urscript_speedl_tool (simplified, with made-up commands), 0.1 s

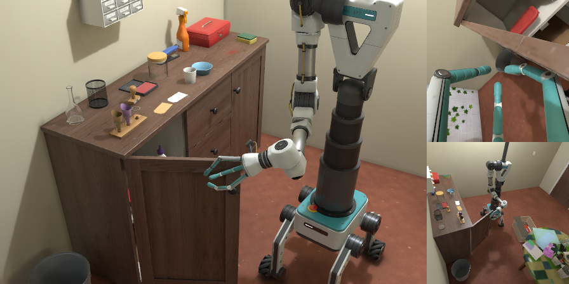R -22 1015 1307, -87 47 15, 46 88 -8, 29, tips 0 -21 199, 18 11 200, -18 11 200. Base. Camera 1317, -1 55 83, 100 1 0

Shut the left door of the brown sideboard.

speedl(in_tool([0.237, 0.002, 0.045, 0.15, 0.11, 0.07]), a=5)
rq_move(212)
set_thumb([0.000, 0.000, 0.000])
set_index([0.000, 0.000, 0.000])
set_middle([0.000, 0.000, 0.000])
set_base([0.000, 0.000, 0.00])
